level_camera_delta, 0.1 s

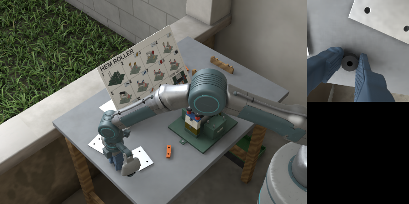R -174 1176 804, 0 100 0, 62 0 -79, 24. Base. Camera 1189, -2 72 70, 100 3 0

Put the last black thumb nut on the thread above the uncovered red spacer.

R500500500500500500476 B500500500
